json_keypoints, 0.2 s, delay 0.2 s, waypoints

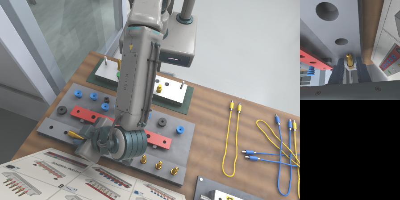R 645 -112 31, -16 -69 -71, 97 -22 0, 23. Camera 812 80 588, -53 -2 -85, -18 98 9
{"arm": {"points": [663.8, -29.0, 115.5, 623.3, -106.7, 30.7, 665.7, -116.4, 30.6]}}

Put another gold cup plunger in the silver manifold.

{"arm": {"points": [662.9, -29.2, 114.8, 633.8, -109.4, 29.9, 653.7, -114.0, 29.8]}}
